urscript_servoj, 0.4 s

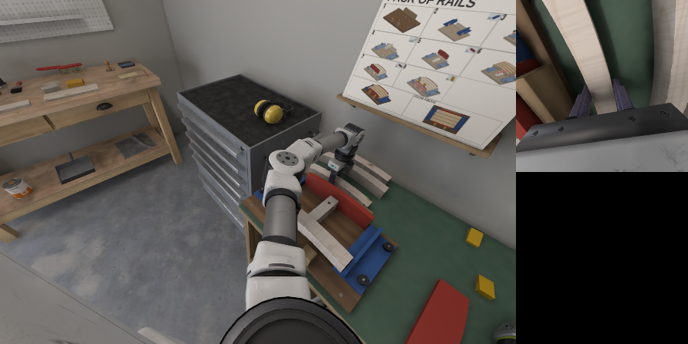R joints -22 86 98 53 88 81 87, 908 -51 38, 0 0 -100, 88 -47 0, 37. Torso joints 668. Base. Head 22 45. Camera 245 30 662, 66 27 -71, 37 -93 0
servoj([-0.3855, 1.4996, 1.7180, 0.9249, 1.5356, 1.4098, 1.5207])
rq_move(168)
set_torso([0.668])
set_base([0.000, 0.000, 0.0000])
set_head([0.3839, 0.7841])

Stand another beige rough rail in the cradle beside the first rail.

servoj([-0.4487, 1.5498, 1.6919, 1.0408, 1.5356, 1.3967, 1.4706])
rq_move(255)
set_head([0.3822, 0.7841])
